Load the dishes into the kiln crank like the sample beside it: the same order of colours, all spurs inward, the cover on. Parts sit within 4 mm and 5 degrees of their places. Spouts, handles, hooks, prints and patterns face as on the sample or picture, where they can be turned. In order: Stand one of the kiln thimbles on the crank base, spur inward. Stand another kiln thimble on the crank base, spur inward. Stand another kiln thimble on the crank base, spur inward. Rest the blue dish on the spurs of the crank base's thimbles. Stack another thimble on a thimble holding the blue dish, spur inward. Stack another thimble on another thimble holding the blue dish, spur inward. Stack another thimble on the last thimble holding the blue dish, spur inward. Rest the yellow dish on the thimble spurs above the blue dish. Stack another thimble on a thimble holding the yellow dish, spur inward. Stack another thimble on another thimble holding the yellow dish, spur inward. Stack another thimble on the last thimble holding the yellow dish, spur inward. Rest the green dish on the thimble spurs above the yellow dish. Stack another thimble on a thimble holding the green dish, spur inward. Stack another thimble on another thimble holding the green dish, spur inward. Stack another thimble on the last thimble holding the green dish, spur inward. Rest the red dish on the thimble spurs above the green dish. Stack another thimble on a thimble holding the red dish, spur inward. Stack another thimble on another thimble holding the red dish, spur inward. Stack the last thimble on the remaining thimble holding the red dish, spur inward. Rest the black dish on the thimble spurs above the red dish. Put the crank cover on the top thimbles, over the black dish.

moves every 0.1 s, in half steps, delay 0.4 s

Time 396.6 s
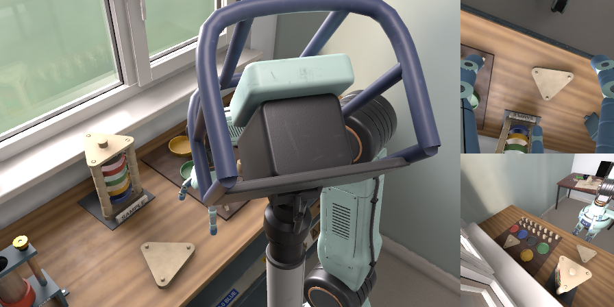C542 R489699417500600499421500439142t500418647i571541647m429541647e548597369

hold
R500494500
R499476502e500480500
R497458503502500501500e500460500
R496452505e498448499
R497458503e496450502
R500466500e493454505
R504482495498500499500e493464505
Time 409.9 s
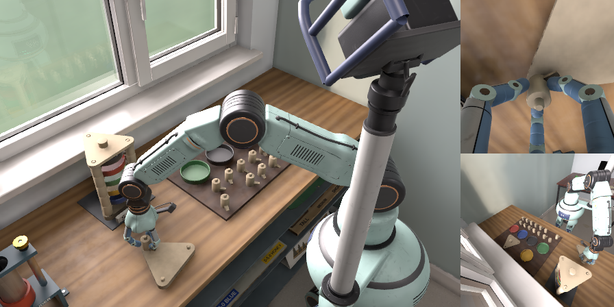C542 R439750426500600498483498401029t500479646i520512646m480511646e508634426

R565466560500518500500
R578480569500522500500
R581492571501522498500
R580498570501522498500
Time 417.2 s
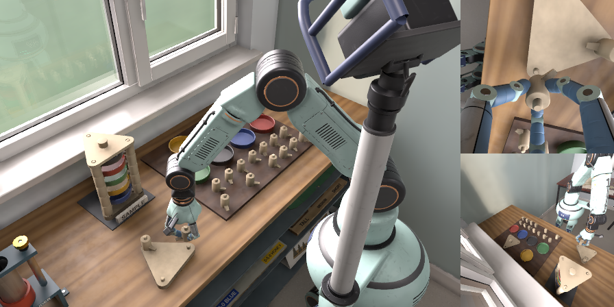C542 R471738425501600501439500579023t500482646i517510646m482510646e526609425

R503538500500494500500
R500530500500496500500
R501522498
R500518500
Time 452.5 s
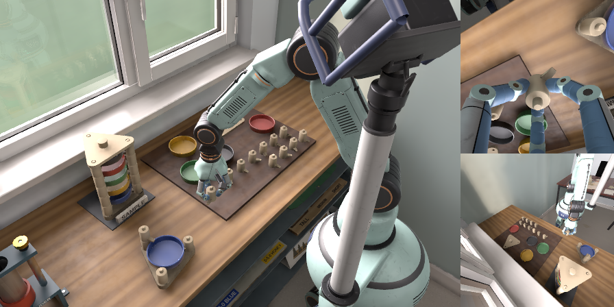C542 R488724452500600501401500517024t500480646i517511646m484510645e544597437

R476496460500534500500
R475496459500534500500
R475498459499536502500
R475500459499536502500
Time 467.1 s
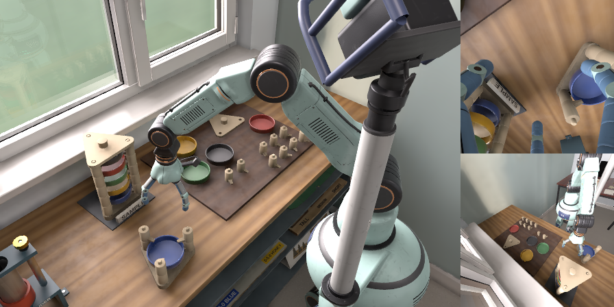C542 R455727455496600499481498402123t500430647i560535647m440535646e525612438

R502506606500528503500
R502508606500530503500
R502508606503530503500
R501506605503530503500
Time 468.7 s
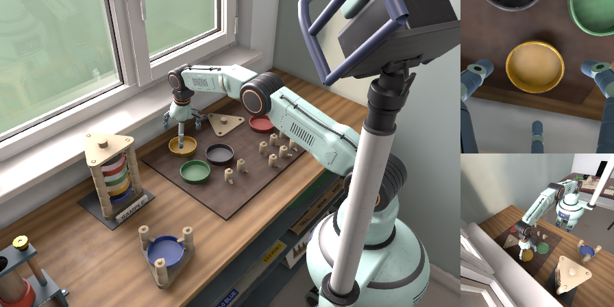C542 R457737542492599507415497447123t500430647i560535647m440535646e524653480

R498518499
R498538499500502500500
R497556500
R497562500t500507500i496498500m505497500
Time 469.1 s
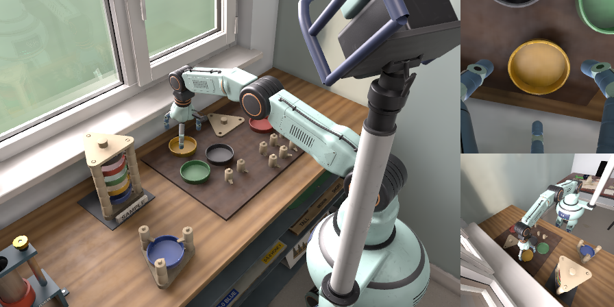C542 R457739543492599507415497447123t500430647i560535647m440535646e524657481

R500554500
R500536500m505497500
R500518500t500501500i496498500m505497500
R500506500i496498500m505497500
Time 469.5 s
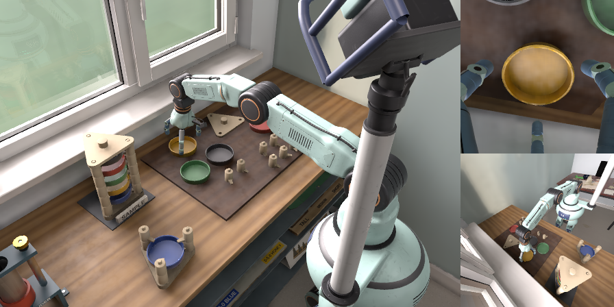C542 R456748543492599507415497448123t500431647i560535647m440535646e523661482

Rt500501500i496498500m505497500
Rt500503500i496497500m501499500
Rt500503500i496497500
Rt500504500i496497500
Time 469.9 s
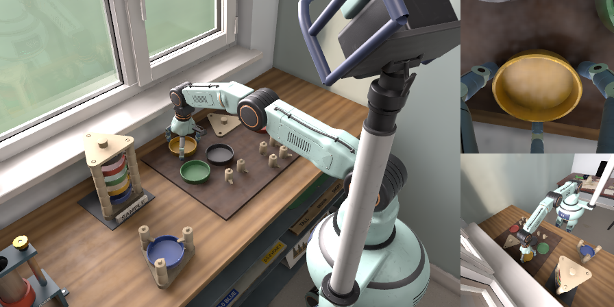C542 R456754543492599507415497448110t500437647i556532647m447531646e522667482

Rt500499500i495497500
Rt500501500i496498501m504497501
Rt500506500i491495500m510494500
Rt500511500i487492500m515492500
R500498500t500511500i486492500
R500482500i487492500
R500460500
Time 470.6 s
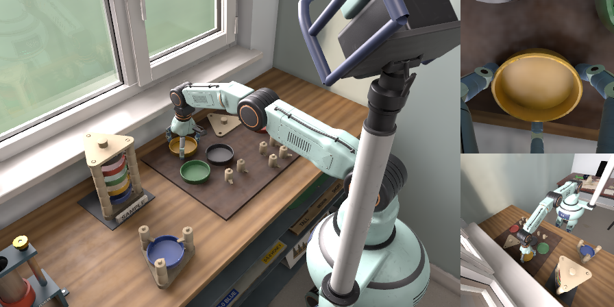C542 R456754543492599507415497448104t500439647i552530646m449529647e523667482

R500436494
R499426483500496500500
R499430459500490500500
R500440433498484499500
R500456415498478499500
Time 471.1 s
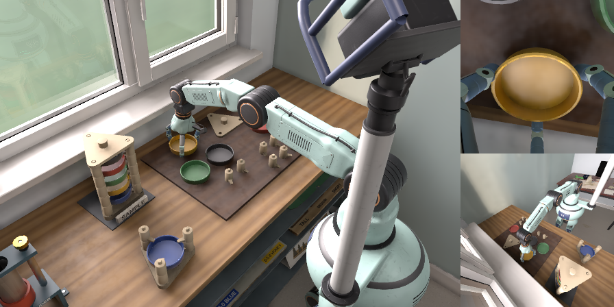C542 R456750543492599507415497448102t500440647i551529646m451528647e523664482

R498470402500476500500
R499482398500476500500
R501488397498474499500i487492500m512492499
R499490398498474499500
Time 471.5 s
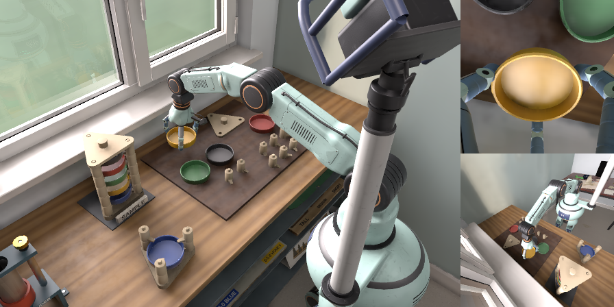C542 R456737536492599507417497444102t500440647i551529646m451529647e524646477

R498490397498476499500
R499490395497476500500
R499490395497476500500
R499490395498476499500
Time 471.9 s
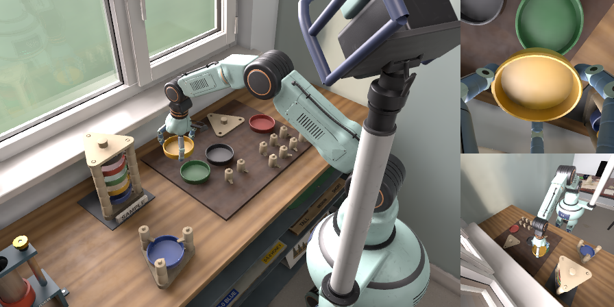C542 R456732515490599506429497430102t500440647i551529646m451529647e525628465

R499490398498476499500
R499490395498474499500
R499490398498474499500
R499490395497476500500
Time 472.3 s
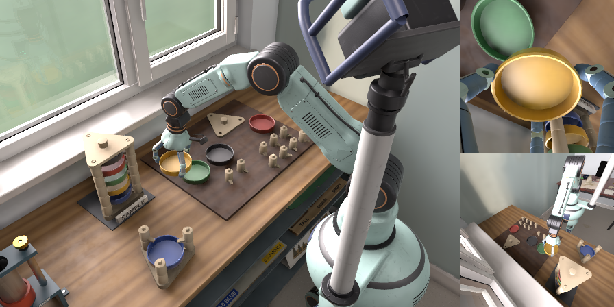C542 R456729489490599503446497416101t500440647i551529646m451528646e526618455

R498488397497476500500
R499490398498476499500
R499490398500476500500
R501492397498474499500i487491500m512491500
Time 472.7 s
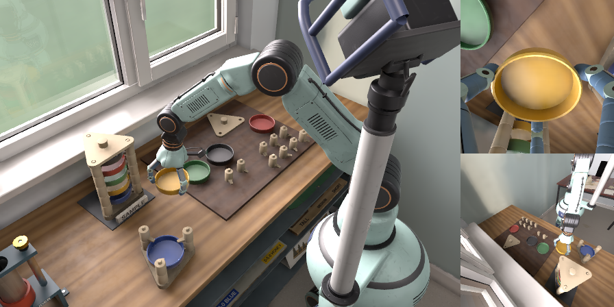C542 R456727466490600501463497407101t500440647i551529646m451528646e527612444

R501492397498474499500
R500494404497480500500
R499498411497484500500
R499506435500490500500
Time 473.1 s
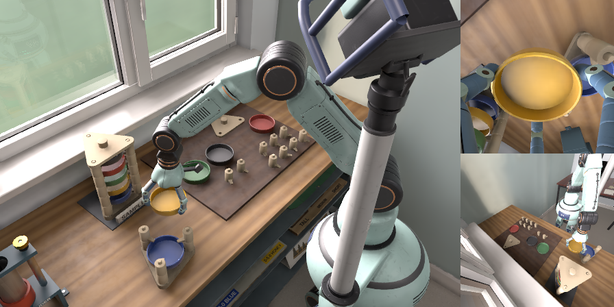C542 R456726446490600499478497403101t500440647i551529646m451528646e528608434

R499512462500496500500
R499508483
R500502494
hold
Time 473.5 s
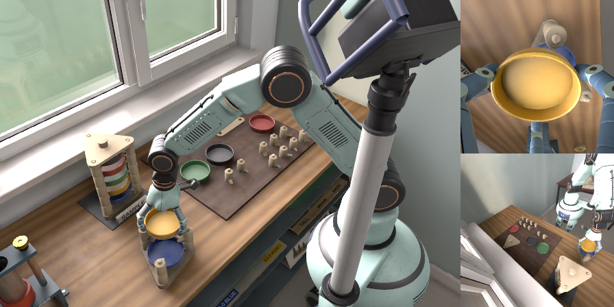C542 R455724422491600496496496400101t500439647i551529646m450528647e528607425

hold
R501512498i488491500
R500526497500500503500
R500536497
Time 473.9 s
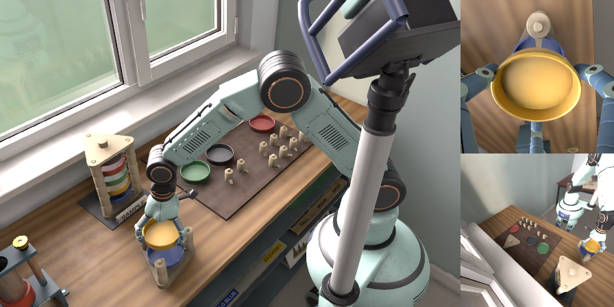C542 R455726416491600496498496400101t500439647i551529646m450528647e527608422

R500540497502500501500
R500534500
R500524500
R500518500
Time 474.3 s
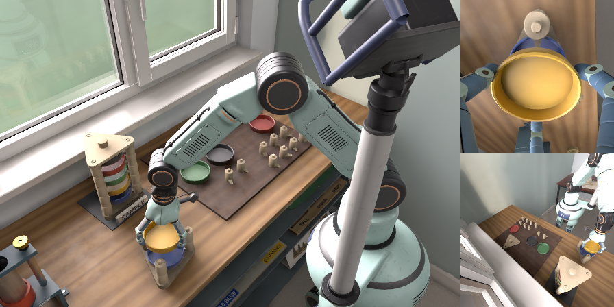C542 R455730416490599496498496400101t500439647i551529646m450528647e526609422

R500516500
R500510500
hold
hold
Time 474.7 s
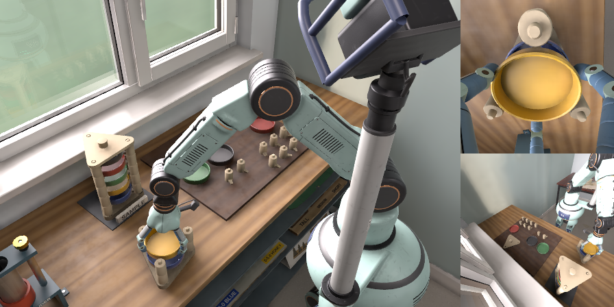C542 R455737416490599497498497400101t500439647i551529646m450528647e522612422

hold
R500500500t500505500i494495500m506496500
Rt500499500i500500501m500500501
Rt500498500i502501500m498501500
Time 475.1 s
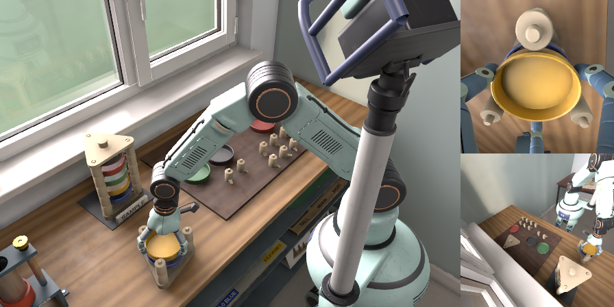C542 R455739416490599497498497400101t500439647i551529646m450528647e521613422

Rt500496500i503502500m497502500
Rt500491500i508505500m490506500
Ri508505500
Rt500496500i505504500
Rm498502499
Rt500501500
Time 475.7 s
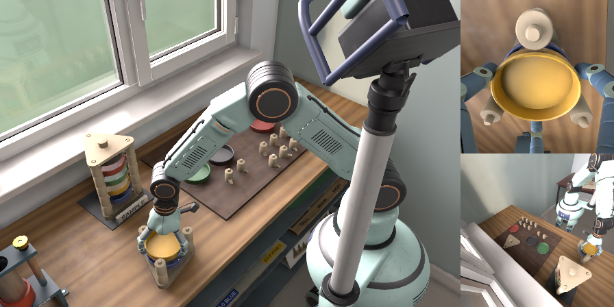C542 R455738416490599497498497400106t500437646i553530647m448529647e521613422

hold
R500490500
R500472500
R503456505
R508448512500502500500
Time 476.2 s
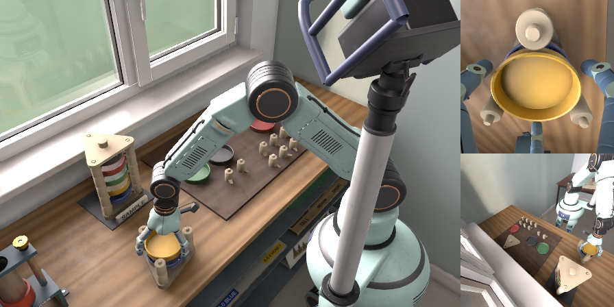C542 R455739416490599497498497400123t500430647i560535647m440534647e521613422

R516452530501508498500t500512500i490494500m511494500
R529466555500518497500
R537482573500524497500t500510500i491494500m511494500
R543494581501530496500t500505500i490494500m511494500
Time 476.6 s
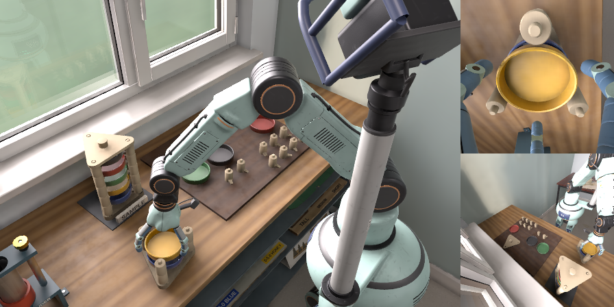C542 R455735416489599497498497400123t500430646i560535647m440535646e524610422

R544504584501532496500t500503500i490494500m511494500
R545510585501532496500t500504500i490495500m511494500
R545512585501532496500t500507500i490494500m510494500
R545510585500532497500t500509500i490494500m510494500
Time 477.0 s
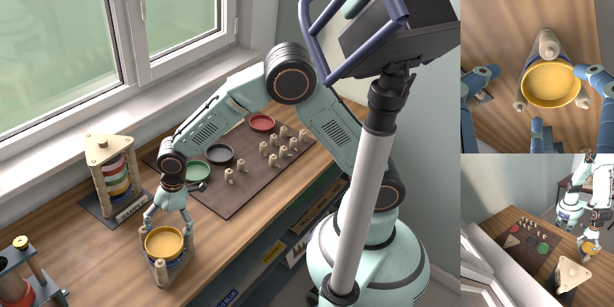C542 R461725427490599498486497401101t500441647i551529647m450529646e531604427

R544510584500532497500t500509500i489494500m510494500
R546510584501532496500t500512500i489494500m510494500
R545510585501532496500t500512500i495497500m504498500
R544510584500530497500t500512500i495497500m504498500
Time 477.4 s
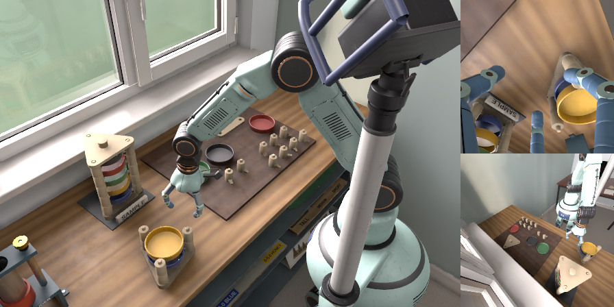C542 R471727446493600500462498408079t500447647i540523647m462522646e535602434

R545512585500532497500t500506500i498499499m501499500
R545512582498532496500t500503499i492496498m507496498
R545512582498532496500t500505500i498499500m501499500
R544512584500532497500t500503499i497498499m502499499
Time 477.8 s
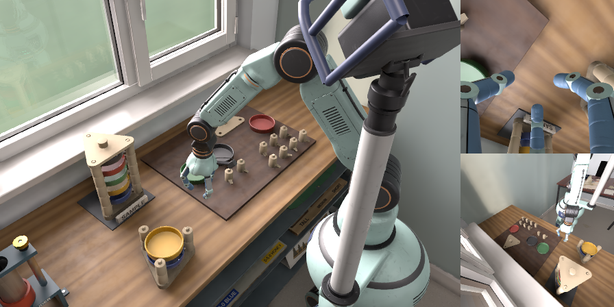C542 R481729464495600501441498419053t500461647i528516647m473516646e539602443

R543516581500528497500t500507498i494496498m506497498
R542522577500524497500t500501500i500499500m501500500
R531528559500518497500t500503499i497498499m503498499
R518530534501510498500t500499502i505503502m496502502
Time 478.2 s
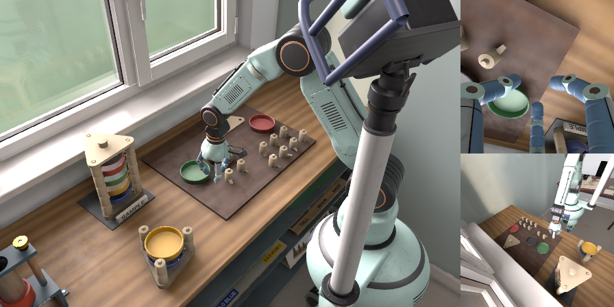C542 R491732483498600500423499437041t500468646i523513646m477513646e541604452

R510524516t500499501
hold
hold
hold
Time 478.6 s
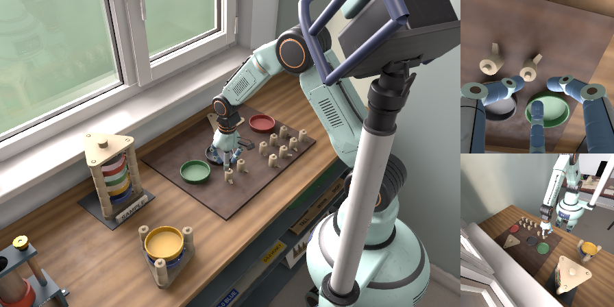C542 R500736499500600499412499452035t500472645i521511645m479512645e543608462

R501514498
R503530500500498500500
R504542501
R503546500t500505500i495497500m504497500
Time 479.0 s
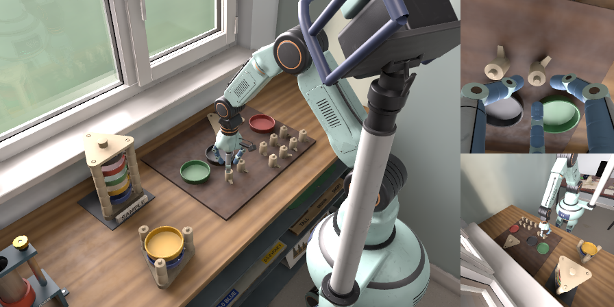C542 R501739501500600500412500453041t500471647i525514647m476514647e542610464

R501540498
R500528500t500505500i495497500m505497500
R500512500t500505500i495497500m505498500
R500504500t500505500i495497500m505498500
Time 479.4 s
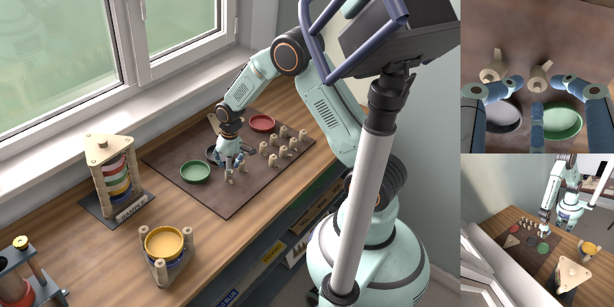C542 R502745501500600500412500452041t500471647i525514647m476514647e540613466

Rt500505500i497499500m502499500
Rt500504498i493496497m507496497
Rt500513493i482490489m518489489
Rt500521488i472484481m528484481
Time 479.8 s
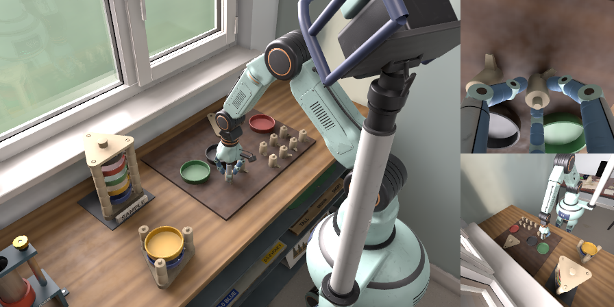C542 R502751501500600500412500452029t500477647i519511647m481511647e538617468

Rt500522488i471483480m529484480
Ri472484481m528484481
R500496500
R500478500
